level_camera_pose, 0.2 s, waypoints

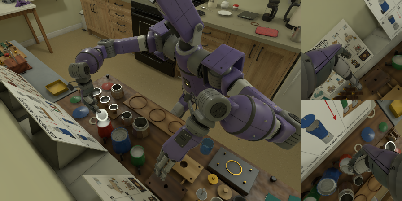R -264 666 611, 60 71 -37, -60 70 37, 0, tips 15 41 124, 23 52 126, 6 53 125, -10 44 55. L 67 527 278, 0 100 0, 81 0 59, 96, tips 15 12 123, 21 -106 124, 4 -106 125, -13 -107 122. Base. Camera 832, 0 70 72, 100 0 0
R434667403560571463440570537000t500500500i500500500m500500500r500500500 L517632320500600500581500559096t500500500i500500500m500500500r500500500 B500500500

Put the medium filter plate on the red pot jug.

R434668403561570463441571538000t501510496i499495498m500495498
